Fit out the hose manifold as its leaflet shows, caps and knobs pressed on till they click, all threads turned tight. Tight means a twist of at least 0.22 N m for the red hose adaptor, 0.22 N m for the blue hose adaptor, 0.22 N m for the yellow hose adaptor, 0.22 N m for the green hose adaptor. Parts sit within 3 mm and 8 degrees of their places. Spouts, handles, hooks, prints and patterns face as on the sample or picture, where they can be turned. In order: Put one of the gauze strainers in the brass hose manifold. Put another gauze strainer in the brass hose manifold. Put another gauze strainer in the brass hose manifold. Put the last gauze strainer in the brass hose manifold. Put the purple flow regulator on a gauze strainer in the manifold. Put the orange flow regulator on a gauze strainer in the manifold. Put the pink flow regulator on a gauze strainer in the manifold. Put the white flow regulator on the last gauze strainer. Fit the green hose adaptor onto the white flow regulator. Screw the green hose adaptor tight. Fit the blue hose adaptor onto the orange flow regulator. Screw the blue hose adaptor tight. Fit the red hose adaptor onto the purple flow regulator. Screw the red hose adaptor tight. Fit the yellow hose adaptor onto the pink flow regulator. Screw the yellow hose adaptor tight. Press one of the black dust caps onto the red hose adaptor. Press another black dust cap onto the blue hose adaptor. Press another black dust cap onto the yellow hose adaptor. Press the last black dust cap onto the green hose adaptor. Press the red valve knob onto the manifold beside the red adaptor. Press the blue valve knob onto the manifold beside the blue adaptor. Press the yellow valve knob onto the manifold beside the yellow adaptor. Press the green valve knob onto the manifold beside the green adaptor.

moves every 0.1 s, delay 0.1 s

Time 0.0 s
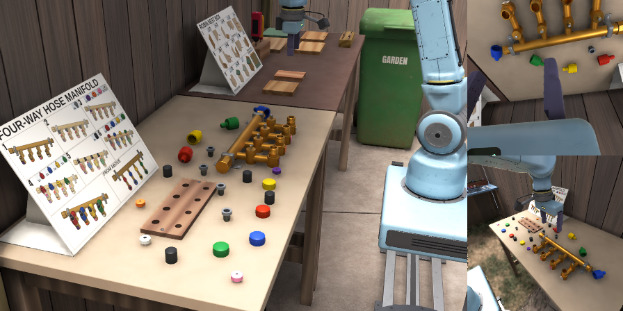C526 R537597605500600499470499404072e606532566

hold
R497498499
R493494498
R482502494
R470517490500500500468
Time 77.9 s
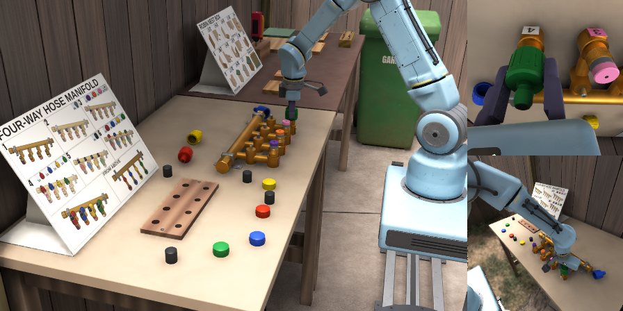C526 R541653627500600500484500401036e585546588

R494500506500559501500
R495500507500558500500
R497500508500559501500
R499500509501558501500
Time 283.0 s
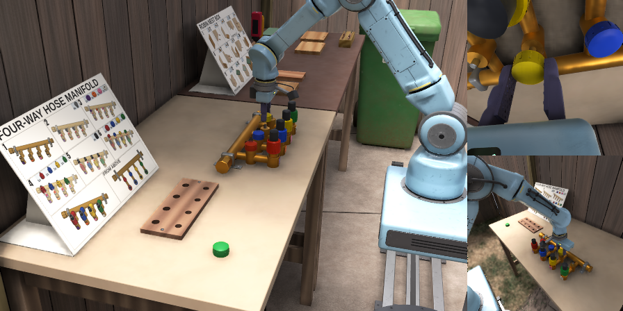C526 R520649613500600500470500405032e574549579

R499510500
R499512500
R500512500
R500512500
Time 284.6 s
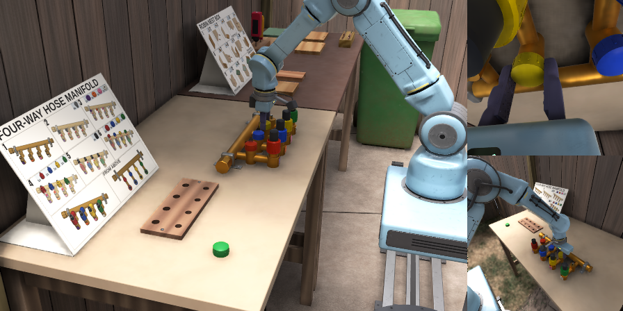C526 R519657613499600501470501405032e571552581

R500499500
hold
R500499500
hold
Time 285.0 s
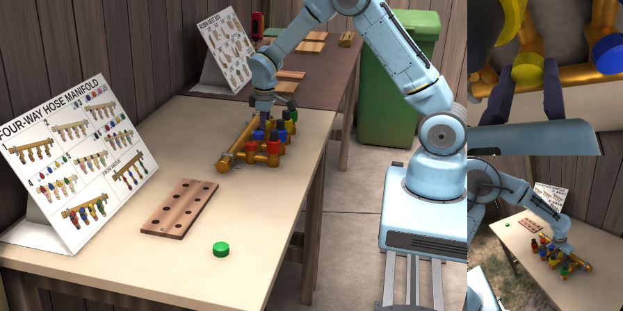C526 R519656613500600500470500405032e571552581

hold
R500500500500500500518
hold
hold
R500500500
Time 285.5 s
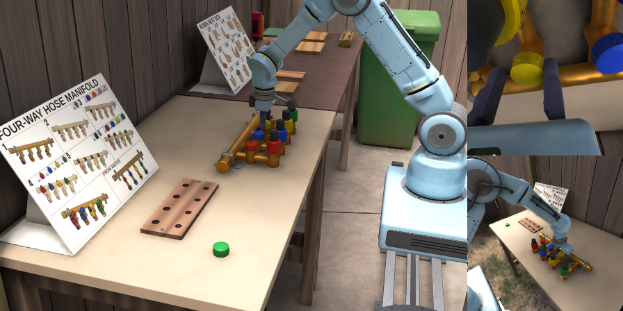C526 R519656613500600500470500405046e571552581

R500498499
R499493498
R500487499
R501482504
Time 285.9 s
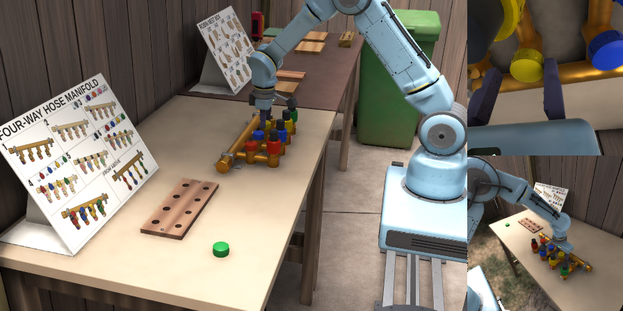C526 R519654613500600500470500405051e572552581

R503484508
R504491510e503497499
R503498508500500500460
R501502504500500500460
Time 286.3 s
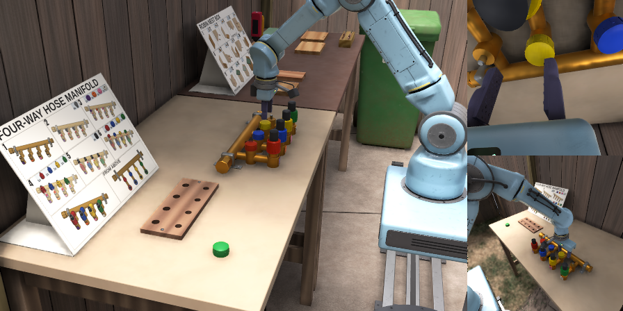C526 R520649616500600500470500405050e574549580

R501503501500500500460
R500502500500500500469
hold
hold
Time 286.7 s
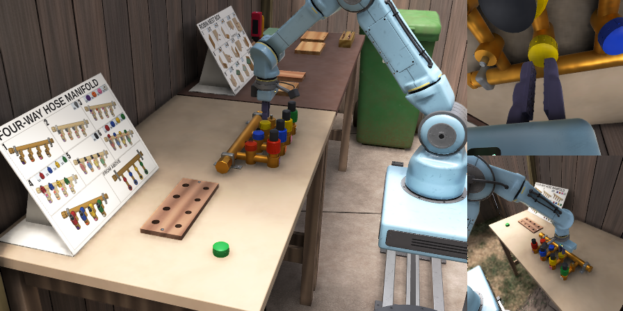C526 R521650616500600500470500405011e574550580

hold
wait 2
R500505500
R500510500
R500511500
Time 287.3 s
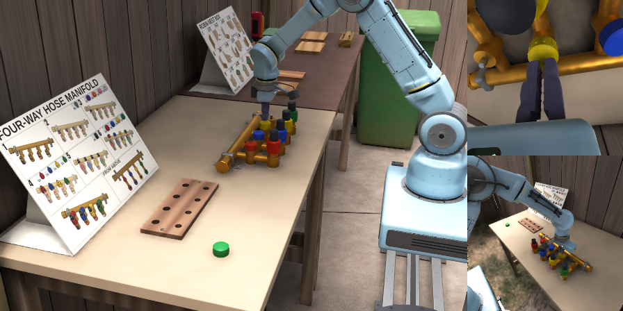C526 R520651616500600500470500405005e574550581

R500509500
R500511500500500500497
R500514500
R500517500
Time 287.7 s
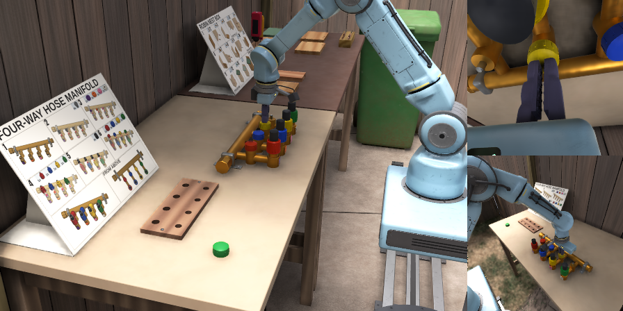C526 R521652616499600500470500405004e573551581

R500519499
R499516498
R499512498
R499504498
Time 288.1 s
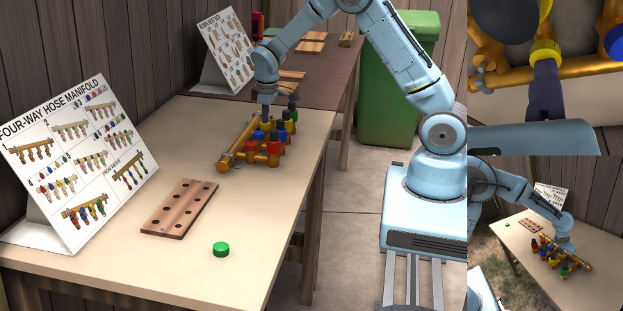C526 R521652617499600500470500405000e573551581

R499496498
R499491498
R500489500500500500507
R500494501
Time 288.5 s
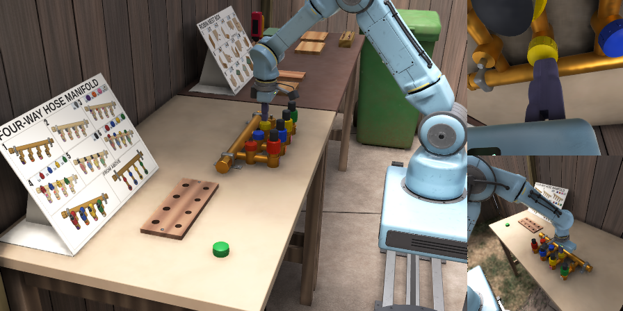C526 R520651616500600500470500405000e574550580

R500498500
hold
hold
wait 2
R500494497500498500500
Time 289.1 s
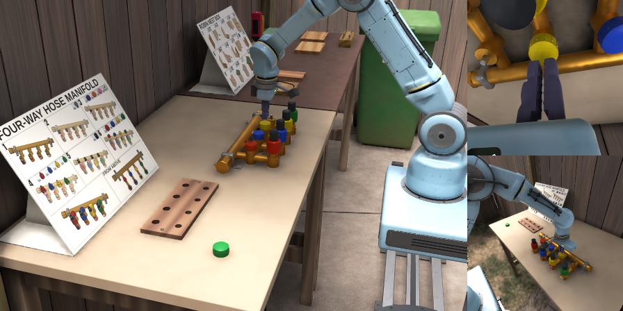C526 R520649616500600500470500405004e574550580

R499486492500497500500
R496482478500495500500
R492482463500493500500
R490486452500492500500
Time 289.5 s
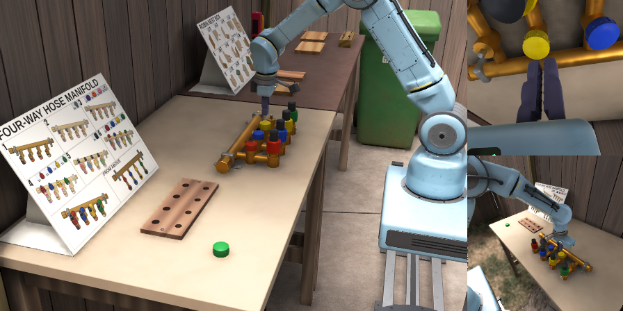C526 R520644612500600500474500403004e576547577

R490492448500492500500
R490497447500492500500
R490498446500492500500
R490500446500492500500
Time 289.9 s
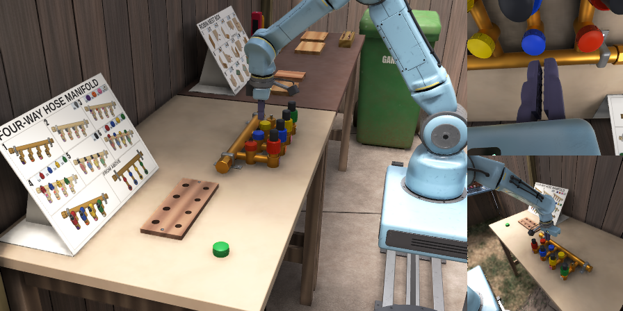C526 R516640590500600500486500401004e579543567

R489501446500493500500
R489502447500493500500
R489503445499493500540
R489504446499493500540
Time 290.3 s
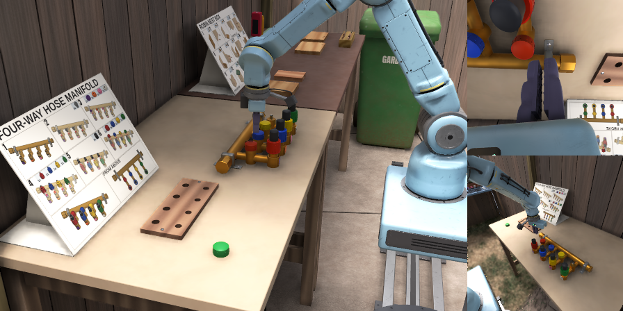C526 R512640569500600500496500400004e577543558

R490504447500493500540
R490504446500493500533
R490504446500493500500
R489504447500493500500
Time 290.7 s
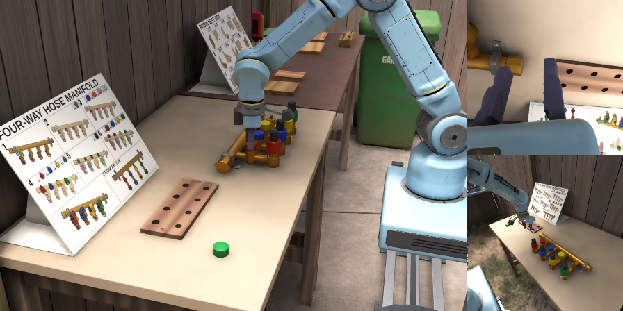C526 R507642543500600500508500400045e574545549

R489504446500493500500
R490504447499493500500
R490504448499493500500
R490505447500493500500
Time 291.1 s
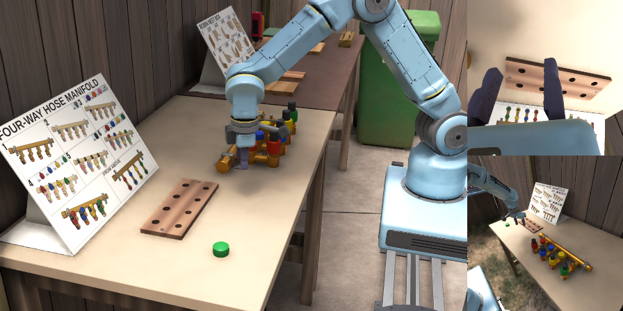C526 R503643522500600500518500402051e569549539

R489506447500493500500
R489507447500493501500
R490508448500493501500
R491511448500492500500
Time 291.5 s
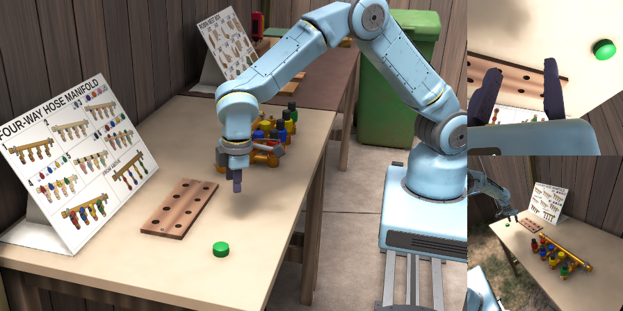C526 R498646496500600500529500404051e563557527

R490514449499492500500
R491519454499492500500
R493522460500492500500
R495522474500494500500
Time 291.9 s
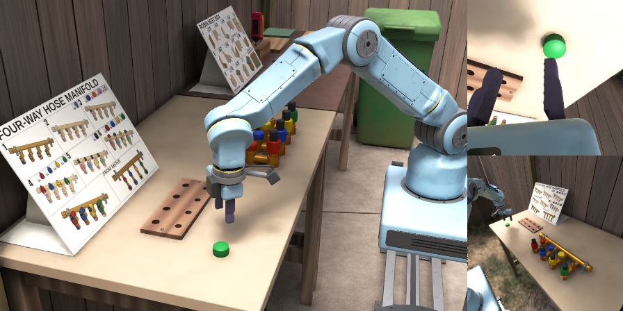C526 R495652474500600500541500409051e557568515

R498517488
R500509497499499501500
hold
hold
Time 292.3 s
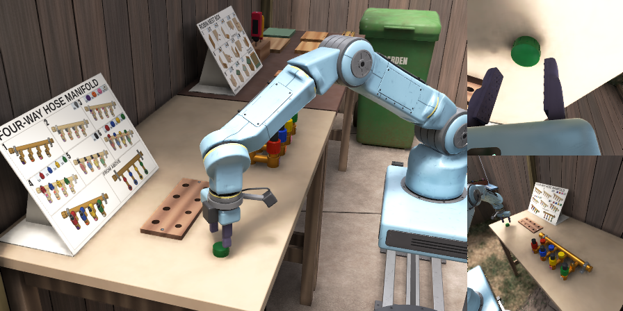C526 R493659467500600500546500411051e554575510

hold
R499503502
R499508502
R498513503
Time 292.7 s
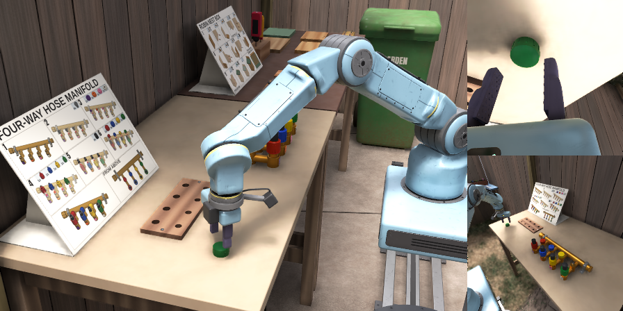C526 R493659467500600500546500411051e554575510

R498514503
R499513503
R500510502500500500472
R499505502
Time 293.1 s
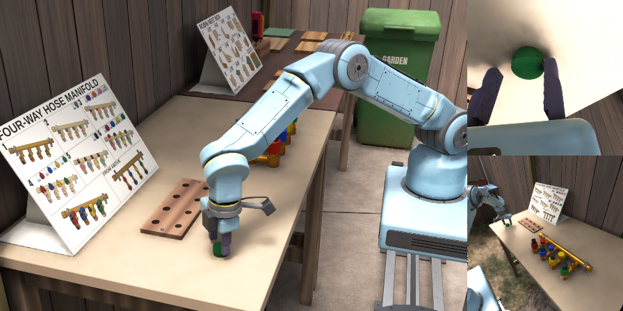C526 R493665468500600500546500411051e552578510

hold
hold
hold
R500492500
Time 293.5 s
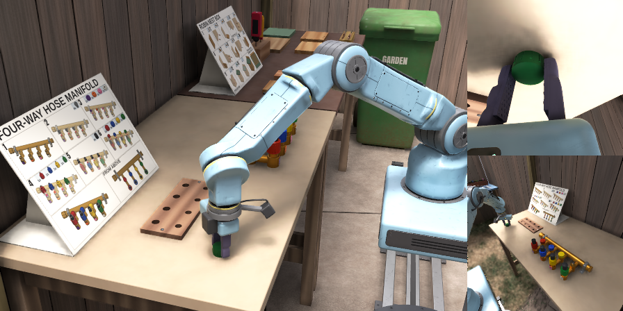C526 R493666469500600500546500411033e552578510

R500483501
R501470507
R503461516
R506461529
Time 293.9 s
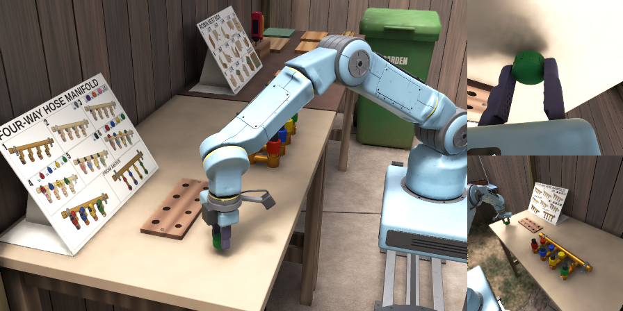C526 R493659470500600500546500411033e554574512

R509468539
R510476547
R512482549
R512486552501500499500
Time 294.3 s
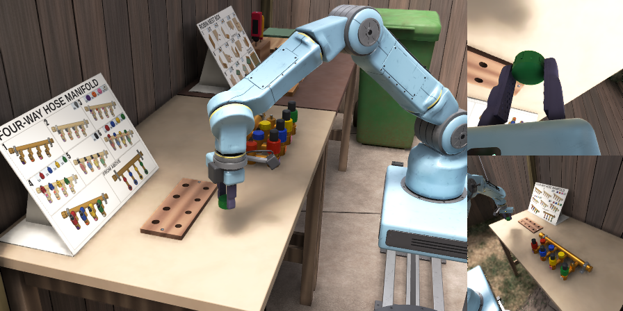C526 R495646483499600499546500411033e560561523

R512489553
R512493553
R512495554
R512496553
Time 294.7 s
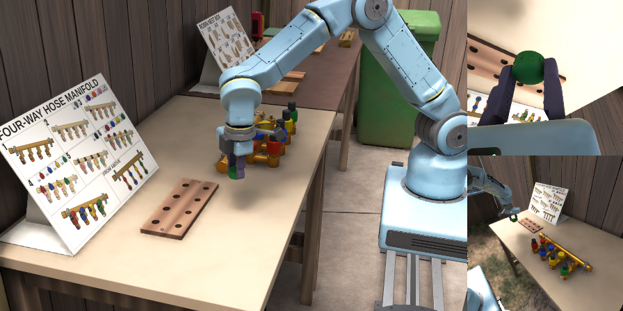C526 R501640509500600500546500411033e567551536

R512497553
R512498553
R512499554
R512498554
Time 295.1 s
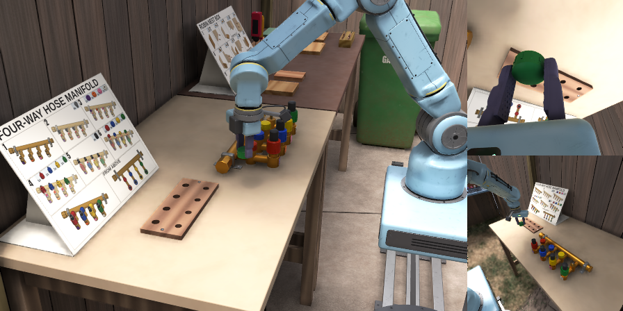C526 R506639529500600500546500411033e573545547

R512498554
R512498554
R513499553
R513499553
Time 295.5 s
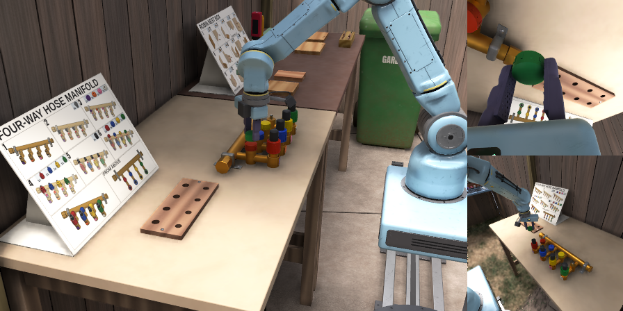C526 R511638553500600500546500411033e579542557

R512499553
R512499554
R512499554
R513500554501500500500
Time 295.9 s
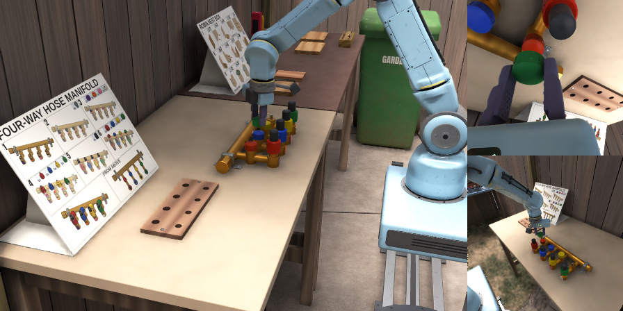C526 R517638579500600499546499411033e582541567

R513501554
R512502553
R512504553
R512507553
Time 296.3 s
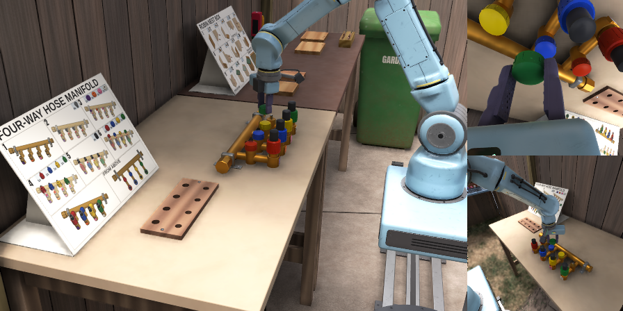C526 R522638602500600500546500411033e584542576

R513510552
R511515548
R510519542
R506520526
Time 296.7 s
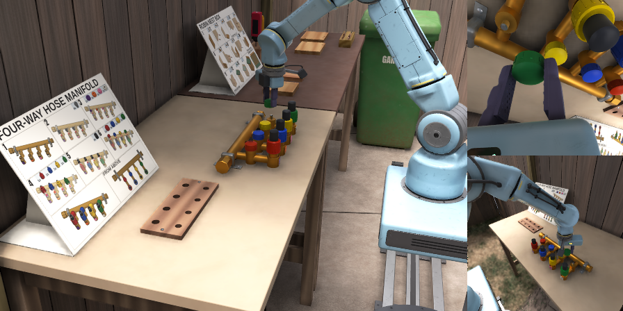C526 R526642622500600500546500411033e583547588

R503516511
R500509503
hold
hold
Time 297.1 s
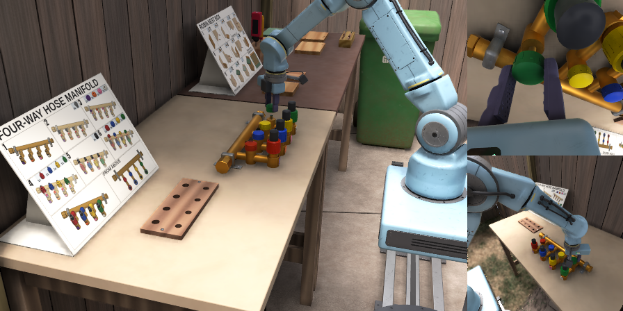C526 R528649632500600500546500411033e581551593

hold
hold
R500505499
R500510499
R500512499
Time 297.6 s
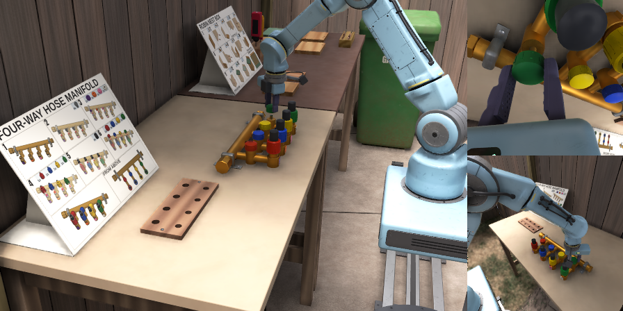C526 R528650632500600500546500411033e581551594

R501511500
R501511500
R500512500
R500511500
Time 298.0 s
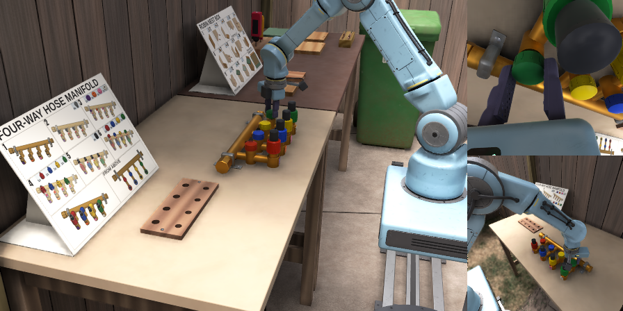C526 R529654632500600500546501411033e580553595

R500510500
R501512499
R501515499
hold
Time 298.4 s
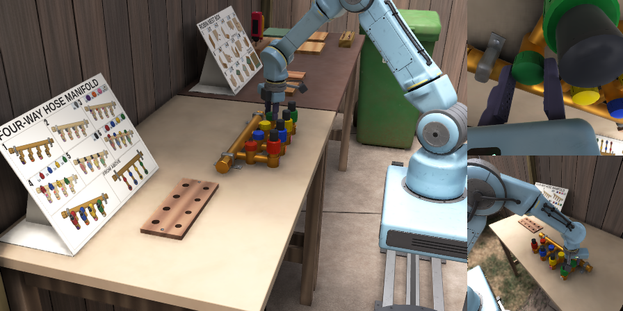C526 R528656632499600501546502411033e579553595

hold
hold
R501510499
R501506500
R501502500
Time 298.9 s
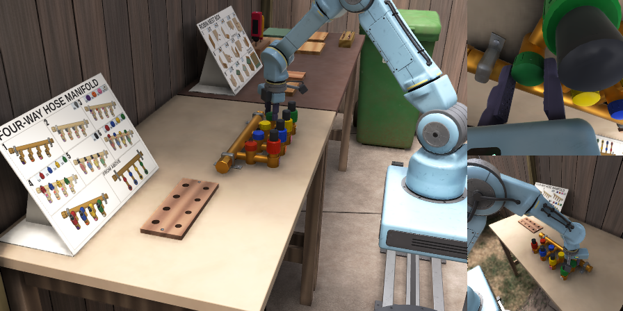C526 R528657632499600502546502411033e579553595

R501499500
R501498500
hold
hold
R501498500499500499517
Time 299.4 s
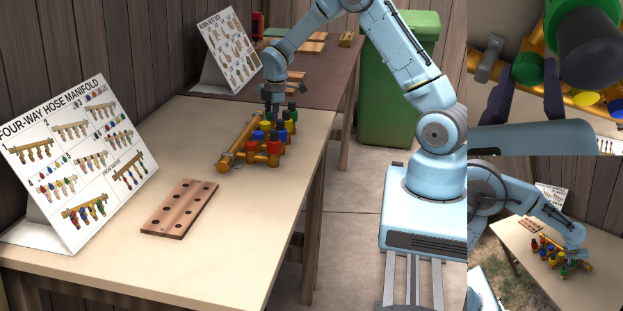C526 R528657632499600500546501411033e579554595

hold
R500499500
hold
R500496499
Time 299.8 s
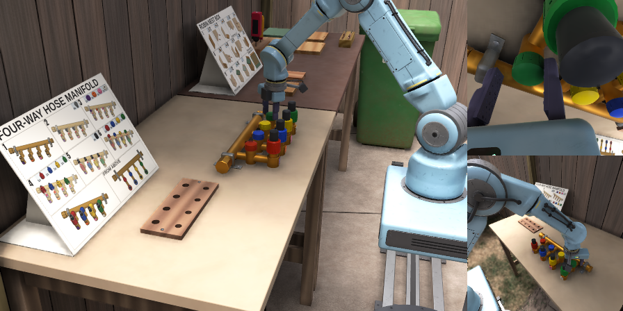C526 R529656632500600500546500411050e579553596

R501490497
R501477497
R500463500
R501453501
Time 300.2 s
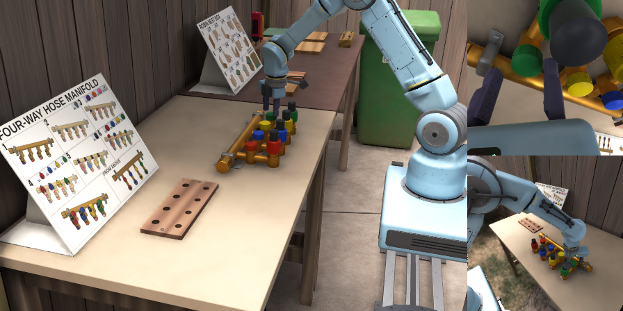C526 R529651631500600500546500411050e581551594

R503448499500500500500
R508449495
R515455489
R517466487
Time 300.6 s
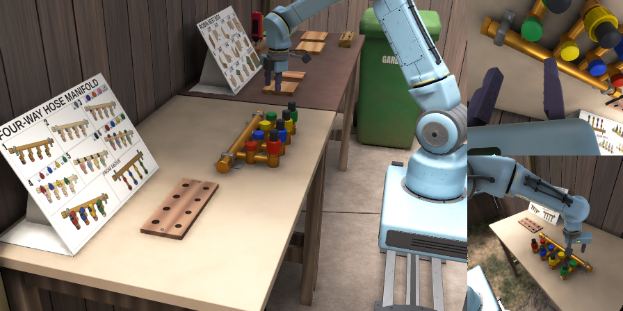C526 R531629631500600500546500411050e589543587

R513477489
R507488495
R503495498
hold
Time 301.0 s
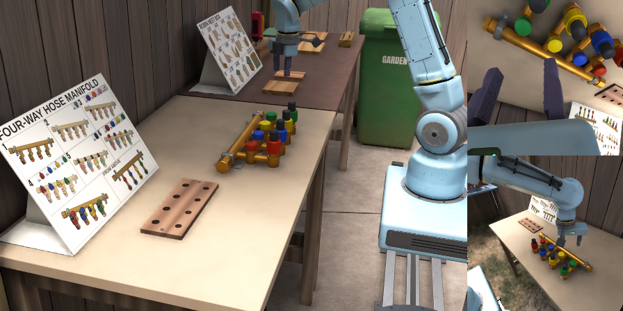C526 R536618626500600500546500411050e597538581

hold
hold
hold
hold
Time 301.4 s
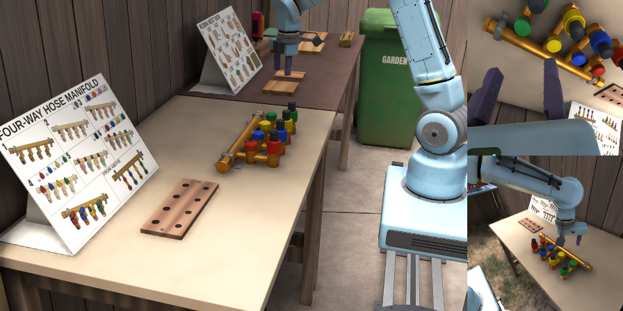C526 R536618626500600500546500411050e597538580

hold
hold
hold
hold
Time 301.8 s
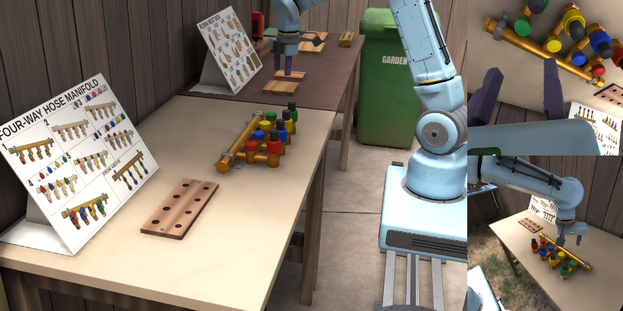C526 R536618626500600500546500411050e597538580

done
